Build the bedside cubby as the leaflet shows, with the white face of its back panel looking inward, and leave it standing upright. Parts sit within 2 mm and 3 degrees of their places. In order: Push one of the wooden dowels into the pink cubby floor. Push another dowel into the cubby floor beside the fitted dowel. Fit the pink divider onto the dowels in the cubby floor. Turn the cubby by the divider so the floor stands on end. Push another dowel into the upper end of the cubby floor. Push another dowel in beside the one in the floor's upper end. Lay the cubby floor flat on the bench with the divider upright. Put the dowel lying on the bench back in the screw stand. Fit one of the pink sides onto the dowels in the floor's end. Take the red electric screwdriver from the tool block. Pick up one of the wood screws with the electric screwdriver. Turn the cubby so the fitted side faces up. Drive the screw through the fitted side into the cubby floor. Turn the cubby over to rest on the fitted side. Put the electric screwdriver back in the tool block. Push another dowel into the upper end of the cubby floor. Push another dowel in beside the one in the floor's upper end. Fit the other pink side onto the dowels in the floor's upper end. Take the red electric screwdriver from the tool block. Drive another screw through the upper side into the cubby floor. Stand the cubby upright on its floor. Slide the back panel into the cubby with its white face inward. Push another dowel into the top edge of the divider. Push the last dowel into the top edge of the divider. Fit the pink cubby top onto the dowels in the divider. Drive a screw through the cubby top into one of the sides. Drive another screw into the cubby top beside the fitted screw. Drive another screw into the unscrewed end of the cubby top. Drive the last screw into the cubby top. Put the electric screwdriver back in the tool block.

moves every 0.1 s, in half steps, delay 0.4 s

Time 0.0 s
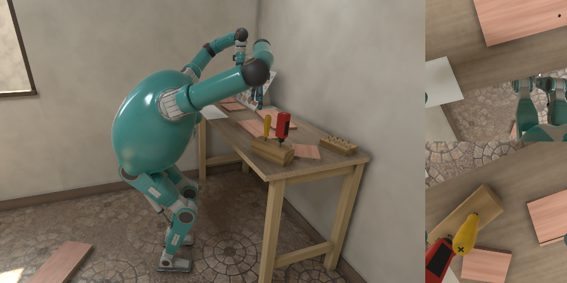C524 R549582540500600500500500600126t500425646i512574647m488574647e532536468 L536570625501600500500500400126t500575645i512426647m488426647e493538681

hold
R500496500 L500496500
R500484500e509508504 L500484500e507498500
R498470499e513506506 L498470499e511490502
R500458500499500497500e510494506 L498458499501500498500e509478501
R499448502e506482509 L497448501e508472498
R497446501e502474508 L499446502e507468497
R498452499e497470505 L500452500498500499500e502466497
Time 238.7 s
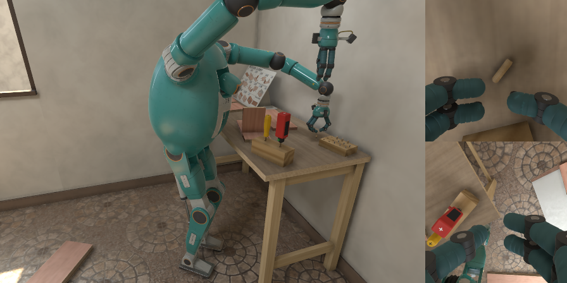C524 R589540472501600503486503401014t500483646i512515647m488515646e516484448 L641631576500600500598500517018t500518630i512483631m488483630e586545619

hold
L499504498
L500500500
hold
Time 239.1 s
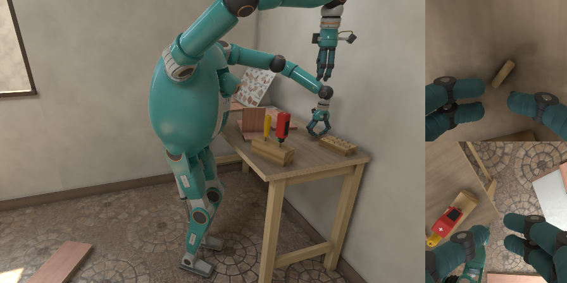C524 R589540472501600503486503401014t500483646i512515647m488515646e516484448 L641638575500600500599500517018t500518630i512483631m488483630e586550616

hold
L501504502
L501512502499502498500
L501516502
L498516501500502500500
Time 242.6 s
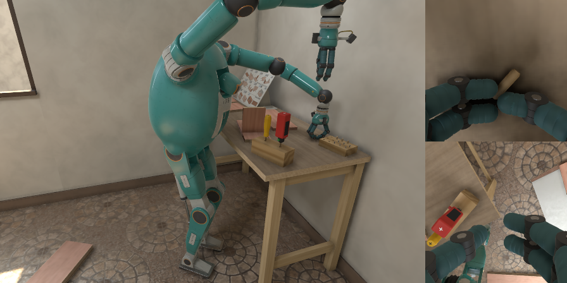C524 R589540472501600503486503401014t500483646i512515647m488515646e516484449 L641641575500600500599500515000t500510629i512493630m488495629e586552615

L501480502
L500482500
L500482500
L500482500
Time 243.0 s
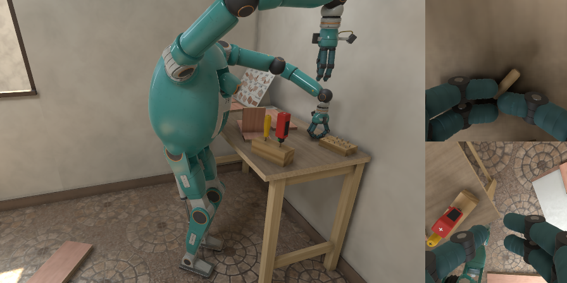C524 R589540472501600503486503401014t500483646i512515647m488515646e516484448 L641639575501600500599499515000t500510629i512493630m488495629e586550616

L500482500
hold
L500498500
hold
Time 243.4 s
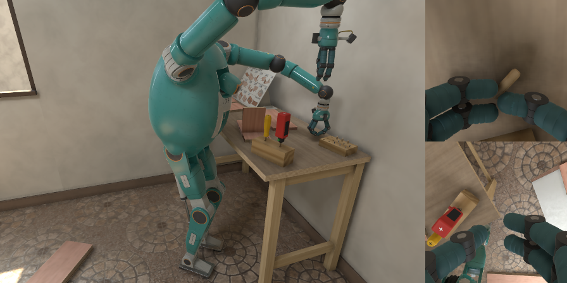C524 R589540472501600503486503401014t500483646i512515647m488515646e516484448 L641635575501600500599499515000t500510629i512493630m488495629e586548618

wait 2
R499522528493486498500 L485496495503486509500
R499546556484470497500 L472492487506470517500
R497562575477460495500 L464490483510462522500
R496570584475454494500 L457490481511458526500
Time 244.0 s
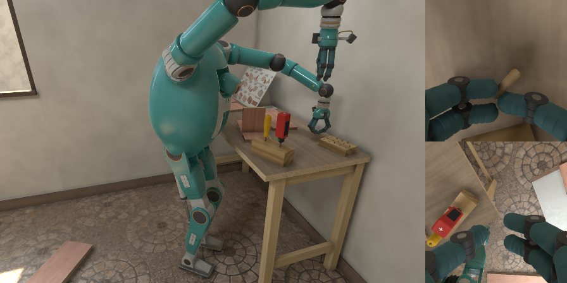C524 R589540472501600503486503401014t500483646i512515647m488515646e516484448 L641634575501600500599500515000t500510629i512493630m488495629e586547618

R495574589475452494500e534496554 L455490480512454528500
R495574587475452494500 L455490480512454528500
R495572587476452492500 L455488480512454528500
R494574585476452494500 L455492482512454528500
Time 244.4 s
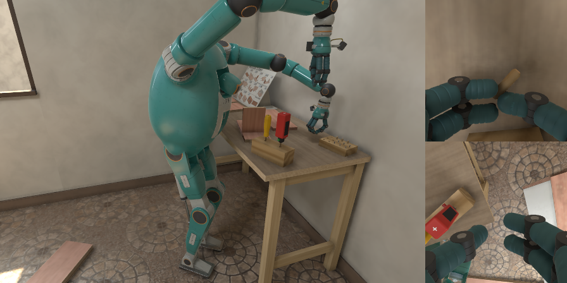C524 R588550485505599490510490401014t500483646i512515647m488515646e521484455 L635632572487599504592511537000t500510629i512493630m488495629e587548612

R494572585476452494500 L457492481512454528500
R494572585476454492500e537514587 L457490481512456528500
R493574583476452492500e533518592 L457490481512456528500
R493572583476452492500e529526594 L457492481512456528500
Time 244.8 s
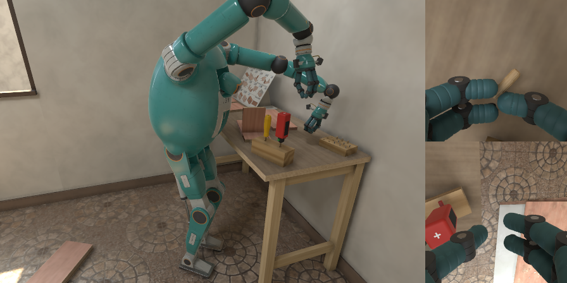C524 R587569506518595474547469418014t500483646i512515647m488515646e530485469 L623629567462593503566525571000t500510629i512493630m488495629e587550605

R493572583478452491500e525534595 L460490482513456529500
R491574582478452491500e521540594 L458494483513458531500
R493572581478452491500e515544595 L459492481513458531500
R494568579478454491500e507548591 L459492481513458531500
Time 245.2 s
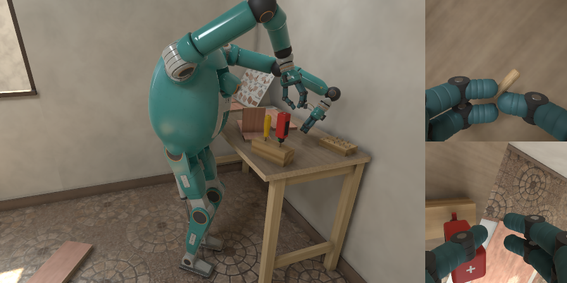C524 R586582522532589467568454443014t500483646i512515647m488515646e538489489 L614627563446584496537528589000t500510629i512493630m488495629e586553603

R493560570480458492500e501546580 L462494482513458531500
R493552558485464493500e496540567 L464492481513458531500
R495542544488472496500 L462496482512458534500
R497528533490480497500 L466494482511460532500
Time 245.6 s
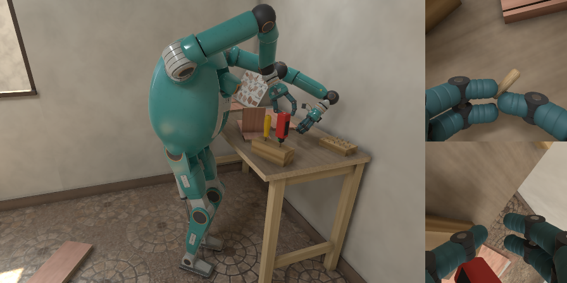C524 R584600543552579468579441484014t500483646i512515647m488515646e541500510 L603625558429568482496521598000t500510629i512493630m488495629e585557604

R500514517 L469494485511466530500
R499506504500496500500 L474496488509472526500
L479498488507478521500
L486498490505484515500
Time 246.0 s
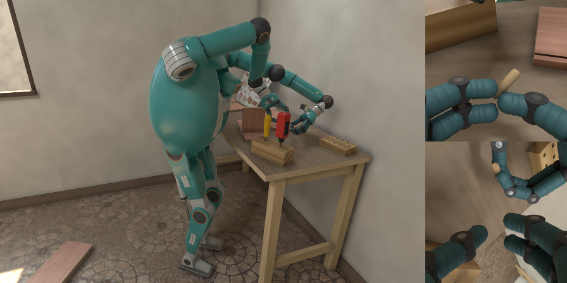C524 R583609552561574472578438506014t500483646i512515647m488515646e540507522 L596623555423555467466509594000t500510629i512493630m488495629e583561612

L492500496503490508500
hold
hold
hold
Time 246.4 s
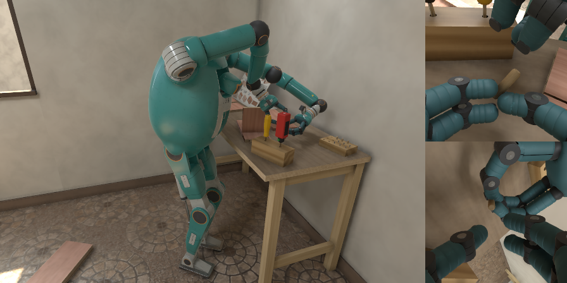C524 R583610554562574474578438509014t500483646i512515647m488515646e540508522 L591622551422542454447494585000t500510629i512493630m488495629e582564617

hold
R501510502 L500500500
R503522503
R507524502
R508518499
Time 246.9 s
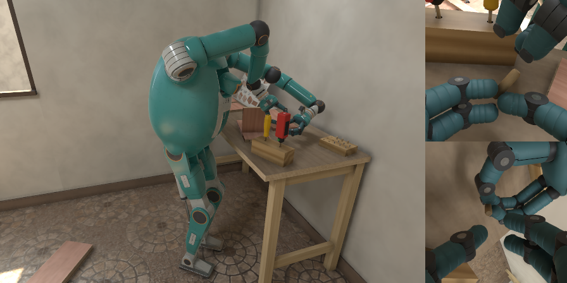C524 R583610554562574474578438509014t500483646i512515647m488515646e540508522 L590622551422542453446493584000t500510629i512493630m488495629e581564618

R504510501
hold
R500500500 Lt500498500i500504498
hold
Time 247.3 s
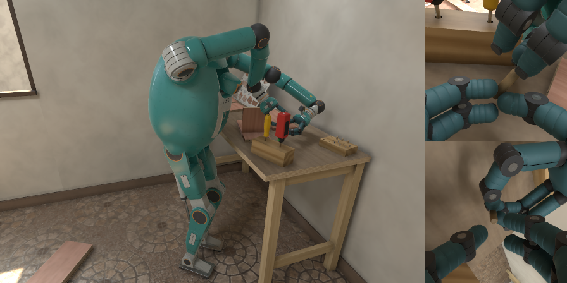C524 R584614554562574473578438509014t500483646i512515647m488515646e541512523 L590622551422542453446493584000t500510629i512493630m488495629e581564618

hold
R505506496
R511510494
R507508495
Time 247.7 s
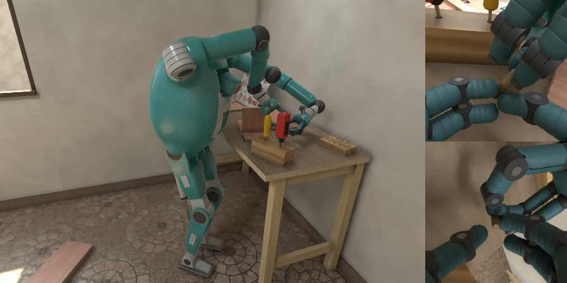C524 R584615554562574474578438509014t500483646i512515647m488515646e541512523 L591622551422542453446493584000t500510629i512493630m488495629e581564618

hold
hold
hold
hold
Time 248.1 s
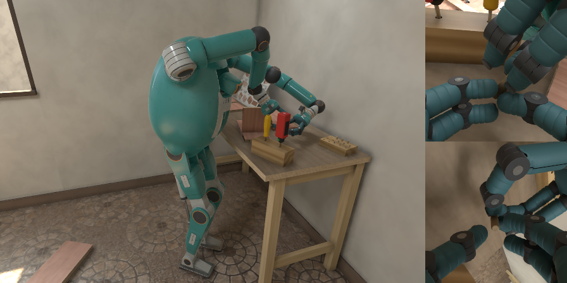C524 R586616553562574474578438509014t500483646i512515647m488515646e542514523 L591622551422542453446493584000t500510629i512493630m488495629e582564618

hold
hold
R501502502
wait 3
R501500497t500505500i500495500m500496500
hold
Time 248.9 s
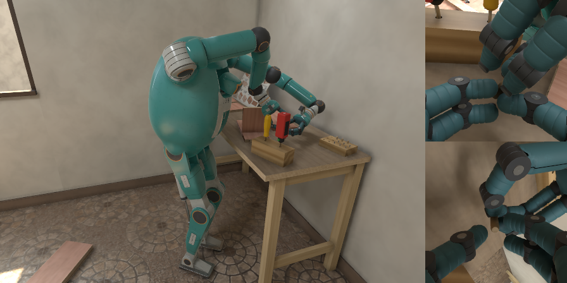C524 R586617554562574474578438509014t500483646i512515647m488515646e542514523 L590622551422542453446493584000t500510629i512493630m488495629e582564618

Rt500505500i500495500m500495500
Rt500505500i500495500m500495500
Rt500505500i500495500m500495500
Rt500501500i500497500m500495500
Rt500502499i500498499m500499500
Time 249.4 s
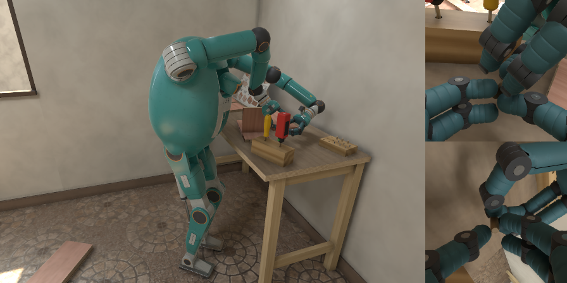C524 R586617553562574474578438509006t500488646i512511647m488511646e542514523 L590622551422542453446493584000t500510629i512493630m488495629e582564618

Rt500505498i500496498m500499499
Rt500507497i500495497m500498498
Rt500509496i500492497m500496498
Rt500509496i500491496m500496498
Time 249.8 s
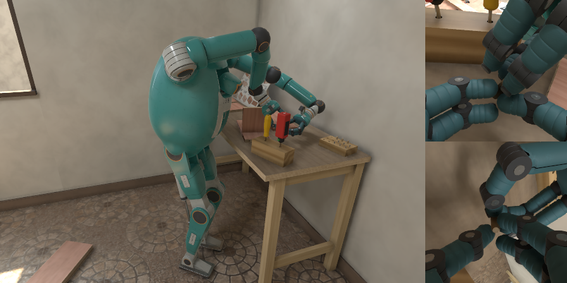C524 R586617553562574474578438509001t500490646i512509647m488506647e542514523 L591622551422542453446493584000t500510629i512493630m488495629e582564618

Ri500490496
Rm500497499
hold
hold
